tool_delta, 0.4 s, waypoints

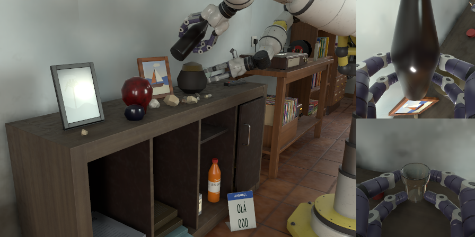R 196 285 2009, -88 31 36, 37 -1 93, 58, tips 29 -42 235, 29 42 235, -29 34 233, -29 -33 232. L 68 61 1729, -64 57 52, 69 72 5, 72, tips 30 48 234, 29 -49 234, -29 -53 234, -29 52 234. Camera 1057, 0 27 96, 100 -1 0

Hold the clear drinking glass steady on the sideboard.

R500500499500500500486t500503499i500496499m500505501r500494502 L548519575515488517486t500476494i500536490m500539490r500461489
